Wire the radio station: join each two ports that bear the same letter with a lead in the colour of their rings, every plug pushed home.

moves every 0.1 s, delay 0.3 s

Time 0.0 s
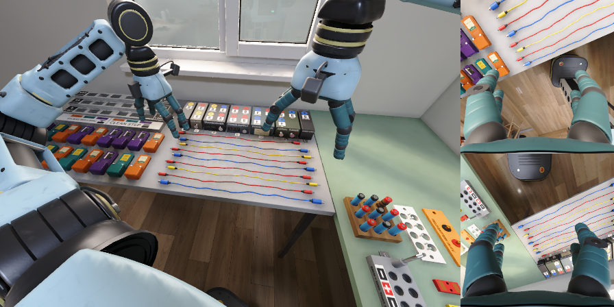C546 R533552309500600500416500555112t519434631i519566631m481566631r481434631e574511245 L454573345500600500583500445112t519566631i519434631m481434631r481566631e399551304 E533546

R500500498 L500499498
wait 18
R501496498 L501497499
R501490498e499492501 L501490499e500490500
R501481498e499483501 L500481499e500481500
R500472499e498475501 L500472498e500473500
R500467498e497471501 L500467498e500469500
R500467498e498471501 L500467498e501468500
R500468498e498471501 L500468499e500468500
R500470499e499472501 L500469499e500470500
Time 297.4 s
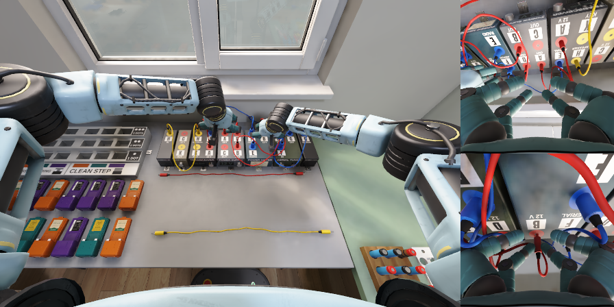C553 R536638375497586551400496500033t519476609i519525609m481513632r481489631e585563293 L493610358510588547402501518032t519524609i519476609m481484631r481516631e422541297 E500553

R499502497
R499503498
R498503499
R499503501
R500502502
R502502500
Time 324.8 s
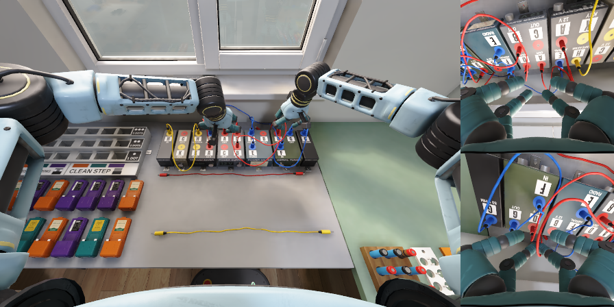C553 R550617368495598520403500476032t519476609i519524609m481507630r481493630e591551291 L493610357510588547402501518032t519524609i519476609m481484631r481516631e422541297 E500553

R482470509
R483470508
R484469508
R486468506
R487467505
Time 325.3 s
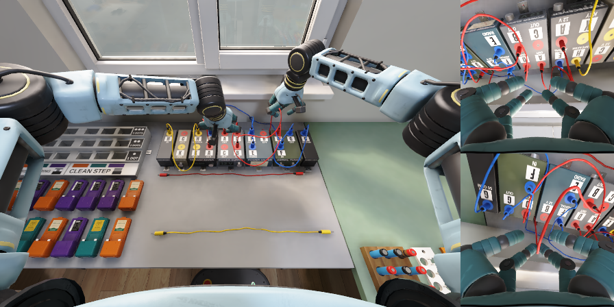C553 R544606372495598520403500476032t519476609i519524609m481507630r481493630e584547294 L493610357510588547402501518032t519524609i519476609m481484631r481516631e422541297 E500553

R489466504
R490466503e480483503
R492466502e481485503
R494466501e482485503
R495469500
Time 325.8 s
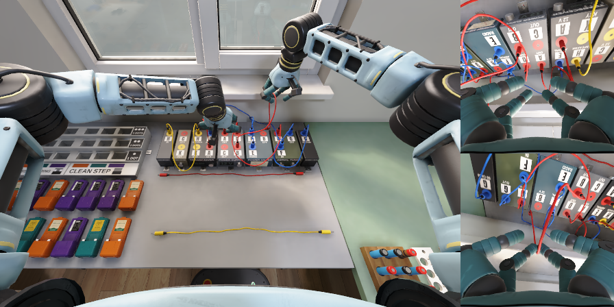C553 R538593376495598520403500476032t519476609i519524609m481507630r481493630e577543296 L493610357510588547402501518032t519524609i519476609m481484631r481516631e422541297 E500553

R497475499
R498481499
R499487498
hold
R500496498
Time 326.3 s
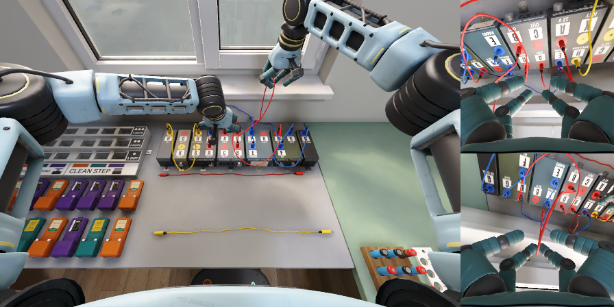C553 R536581377495598520403500476032t519476609i519524609m481507630r481493630e572537296 L493610357510588547402501518032t519524609i519476609m481484631r481516631e422541297 E500553

hold
hold
hold
hold
hold
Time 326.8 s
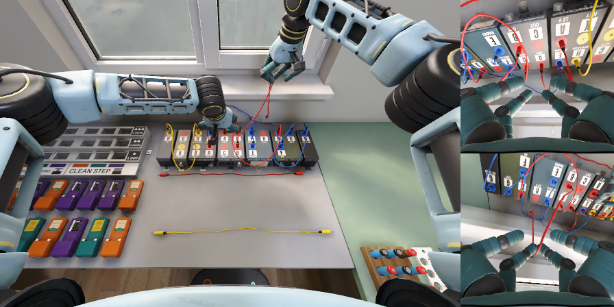C553 R535578377495598520403500476032t519476609i519524609m481507630r481493630e571535296 L493610357510588547402501518032t519524609i519476609m481484631r481516631e422541297 E500553

hold
hold
hold
hold
hold
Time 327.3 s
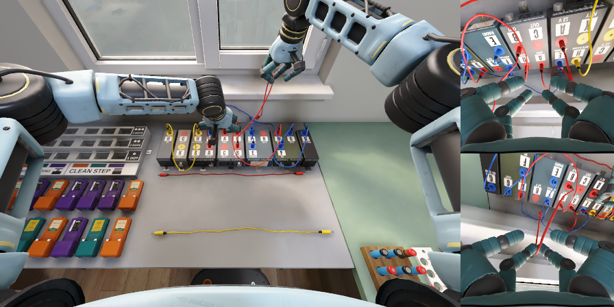C553 R535578377495598520403500476032t519476609i519524609m481507630r481493630e571535296 L493610357510588547402501518032t519524609i519476609m481484631r481516631e422541297 E500553

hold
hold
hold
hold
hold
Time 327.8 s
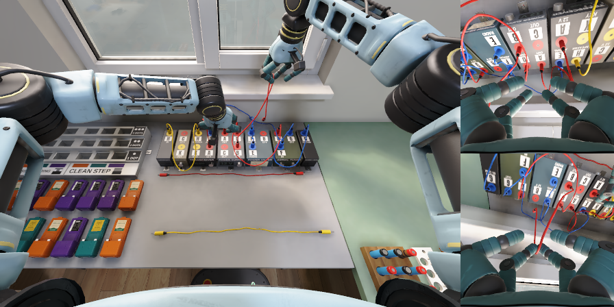C553 R535578377495598520403500476032t519476609i519524609m481507630r481493630e571535296 L493610357510588547402501518032t519524609i519476609m481484631r481516631e422541297 E500553

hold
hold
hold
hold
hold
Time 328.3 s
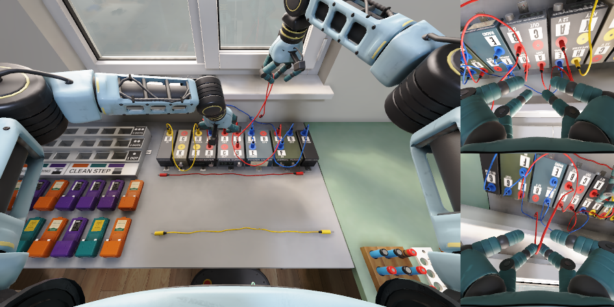C553 R535578377495598520403500476032t519476609i519524609m481507630r481493630e571535296 L493610357510588547402501518032t519524609i519476609m481484631r481516631e422541297 E500553

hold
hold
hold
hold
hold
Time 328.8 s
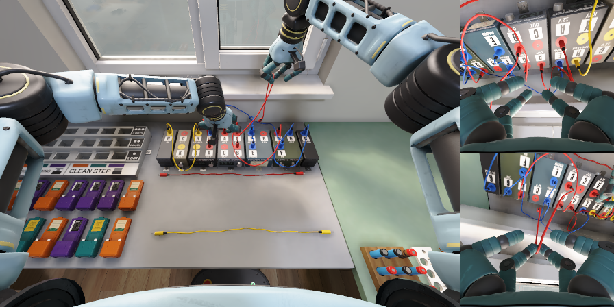C553 R535578377495598520403500476032t519476609i519524609m481507630r481493630e571535296 L493610357510588547402501518032t519524609i519476609m481484631r481516631e422541297 E500553

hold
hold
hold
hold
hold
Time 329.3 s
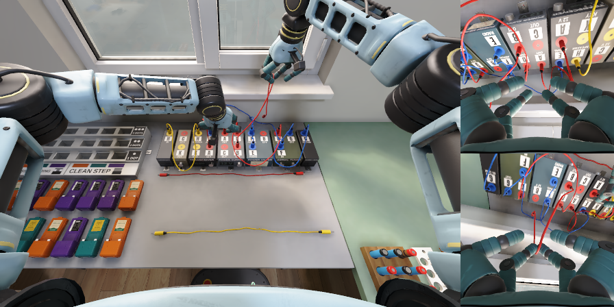C553 R535578377495598520403500476032t519476609i519524609m481507630r481493630e571535296 L493610357510588547402501518032t519524609i519476609m481484631r481516631e422541297 E500553

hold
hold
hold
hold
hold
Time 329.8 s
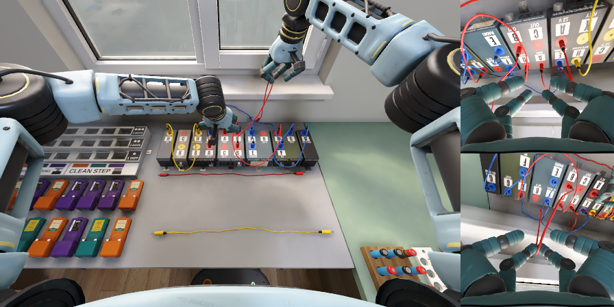C553 R535578377495598520403500476032t519476609i519524609m481507630r481493630e571535296 L493610357510588547402501518032t519524609i519476609m481484631r481516631e422541297 E500553

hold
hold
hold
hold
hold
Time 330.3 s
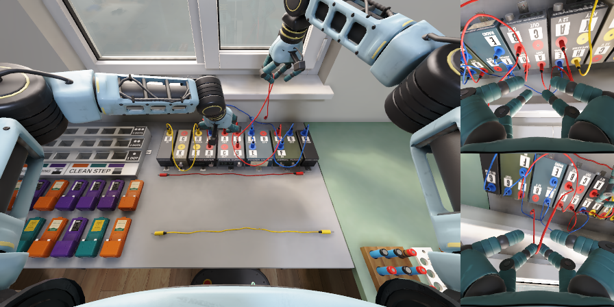C553 R535578377495598520403500476032t519476609i519524609m481507630r481493630e571535296 L493610357510588547402501518032t519524609i519476609m481484631r481516631e422541297 E500553

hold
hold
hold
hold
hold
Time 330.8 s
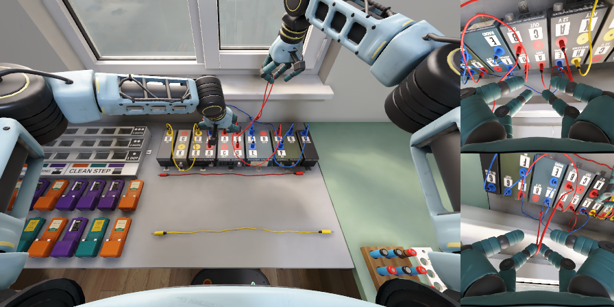C553 R535578377495598520403500476032t519476609i519524609m481507630r481493630e571535296 L493610357510588547402501518032t519524609i519476609m481484631r481516631e422541297 E500553

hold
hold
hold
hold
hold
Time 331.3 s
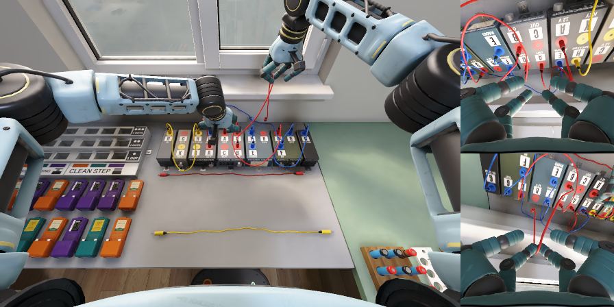C553 R535578377495598520403500476032t519476609i519524609m481507630r481493630e571535296 L493610357510588547402501518032t519524609i519476609m481484631r481516631e422541297 E500553

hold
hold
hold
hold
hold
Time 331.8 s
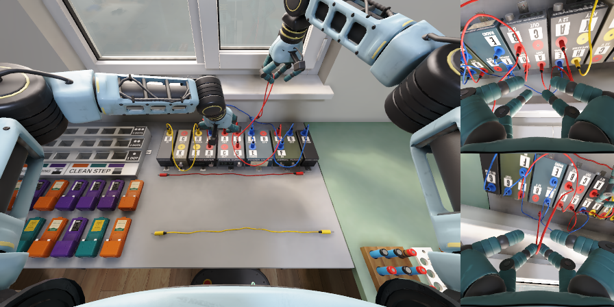C553 R535578377495598520403500476032t519476609i519524609m481507630r481493630e571535296 L493610357510588547402501518032t519524609i519476609m481484631r481516631e422541297 E500553

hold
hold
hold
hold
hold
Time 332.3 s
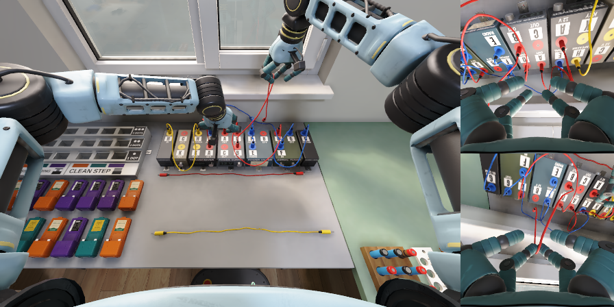C553 R535578377495598520403500476032t519476609i519524609m481507630r481493630e571535296 L493610357510588547402501518032t519524609i519476609m481484631r481516631e422541297 E500553

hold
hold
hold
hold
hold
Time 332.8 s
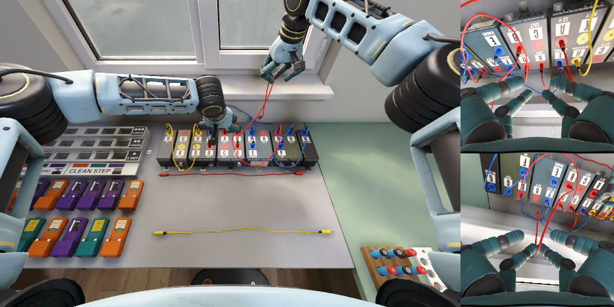C553 R535578377495598520403500476032t519476609i519524609m481507630r481493630e571535296 L493610357510588547402501518032t519524609i519476609m481484631r481516631e422541297 E500553

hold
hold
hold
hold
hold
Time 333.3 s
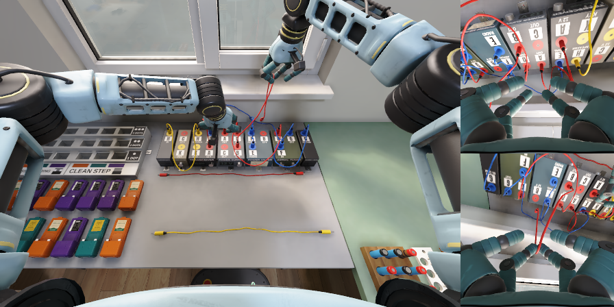C553 R535578377495598520403500476032t519476609i519524609m481507630r481493630e571535296 L493610357510588547402501518032t519524609i519476609m481484631r481516631e422541297 E500553

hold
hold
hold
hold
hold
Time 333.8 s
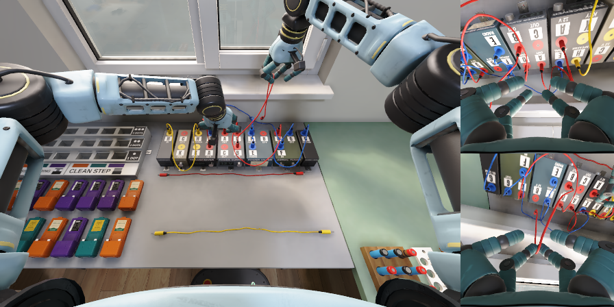C553 R535578377495598520403500476032t519476609i519524609m481507630r481493630e571535296 L493610357510588547402501518032t519524609i519476609m481484631r481516631e422541297 E500553

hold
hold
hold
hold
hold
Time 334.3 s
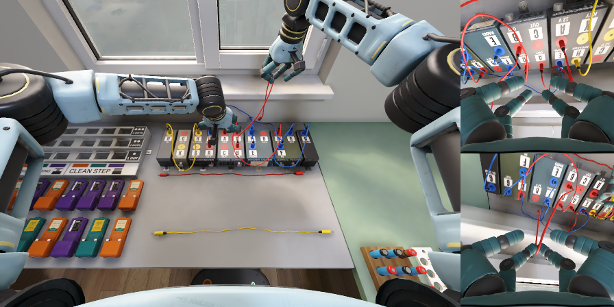C553 R535578377495598520403500476032t519476609i519524609m481507630r481493630e571535296 L493610357510588547402501518032t519524609i519476609m481484631r481516631e422541297 E500553

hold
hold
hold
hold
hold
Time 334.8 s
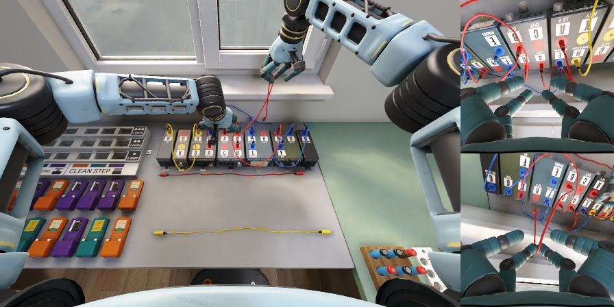C553 R535578377495598520403500476032t519476609i519524609m481507630r481493630e571535296 L493610357510588547402501518032t519524609i519476609m481484631r481516631e422541297 E500553

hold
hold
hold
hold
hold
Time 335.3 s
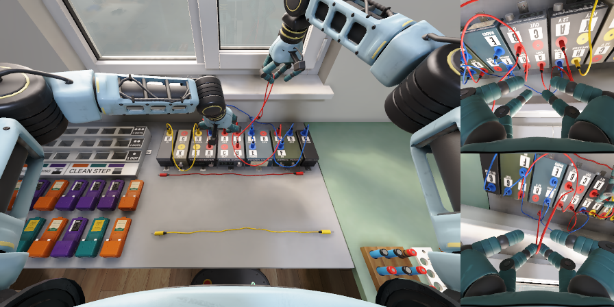C553 R535578377495598520403500476032t519476609i519524609m481507630r481493630e571535296 L493610357510588547402501518032t519524609i519476609m481484631r481516631e422541297 E500553

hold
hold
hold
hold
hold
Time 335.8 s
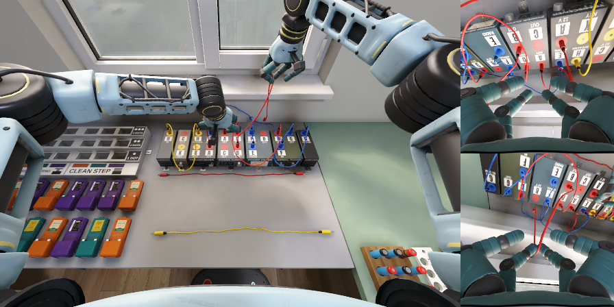C553 R535578377495598520403500476032t519476609i519524609m481507630r481493630e571535296 L493610357510588547402501518032t519524609i519476609m481484631r481516631e422541297 E500553

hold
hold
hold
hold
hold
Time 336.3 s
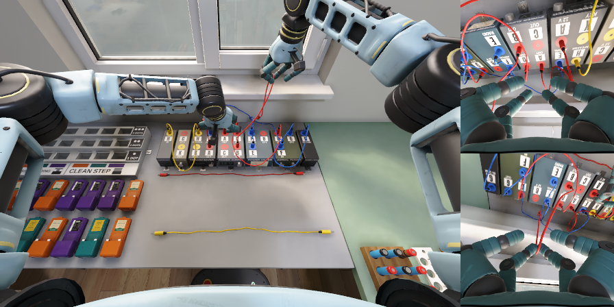C553 R535578377495598520403500476032t519476609i519524609m481507630r481493630e571535296 L493610357510588547402501518032t519524609i519476609m481484631r481516631e422541297 E500553

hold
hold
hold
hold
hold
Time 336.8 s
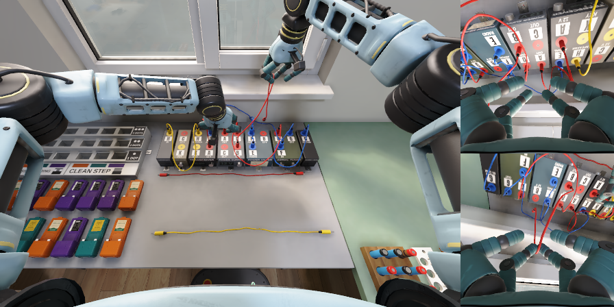C553 R535578377495598520403500476032t519476609i519524609m481507630r481493630e571535296 L493610357510588547402501518032t519524609i519476609m481484631r481516631e422541297 E500553

R500499494
R500498489
R501497480
R501497472
R502497464
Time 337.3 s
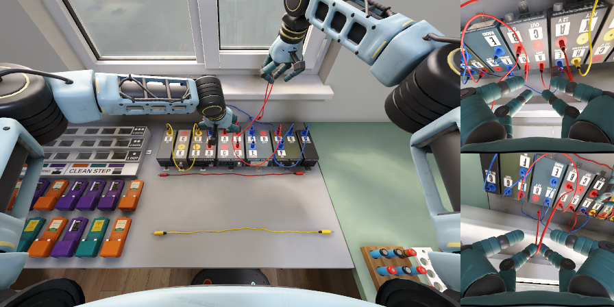C553 R535578377495598520403500476032t519476609i519524609m481507630r481493630e571535296 L493610357510588547402501518032t519524609i519476609m481484631r481516631e422541297 E500553

R502498459e533495488
R502499457499500500500e532496486
R502500456e530496485
R503502456e528498485
R504503456
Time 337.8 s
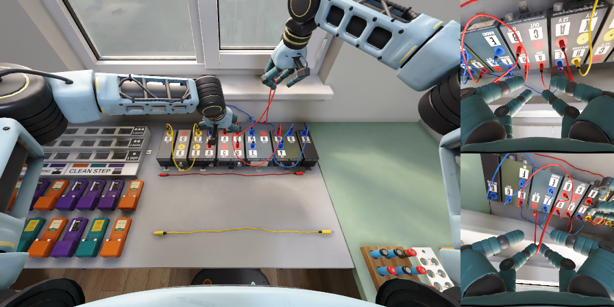C553 R536577366495598521403500476032t519476609i519524609m481507630r481493630e583534292 L493610357510588547402501518032t519524609i519476609m481484631r481516631e422541297 E500553

R505505457
R506508457
R507512458
R508515460
R509518462
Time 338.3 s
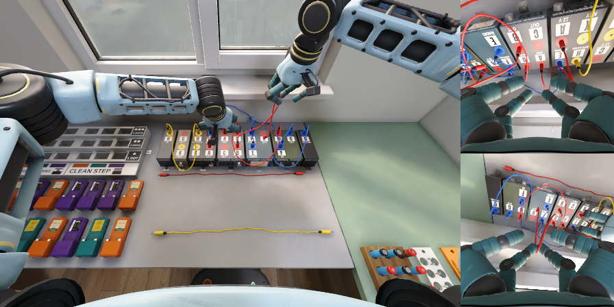C553 R537578350495598521403500476032t519476609i519524609m481507630r481493630e595533286 L493610358510588547402501518032t519524609i519476609m481484631r481516631e422541297 E500553

R511521464
R512524466e520508482
R512526468
R511528469
R510529471
